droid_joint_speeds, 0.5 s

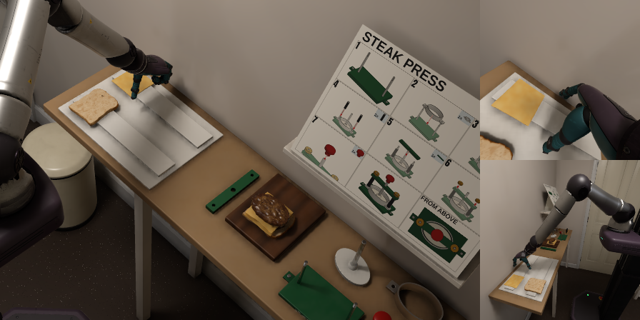R joints -38 72 -22 78 -1 -1 37, 648 224 914, 0 0 -100, 100 2 0, 96, tips 15 -12 123, 24 105 125, 7 106 126, -10 40 66, -22 39 59. Torso joints 882. Camera -261 -791 2327, 50 37 -78, 69 -72 11

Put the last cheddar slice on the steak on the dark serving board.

[-0.21, 0.25, -0.15, -0.38, 0.14, 0.24, 0.16, 0.00, 0.000, 0.000, 0.000, 0.000, 0.000, 0.000, 0.000, 0.000, 0.000, 0.000, 0.000, 0.000, 0.000, 0.000, 0.000, 0.000]
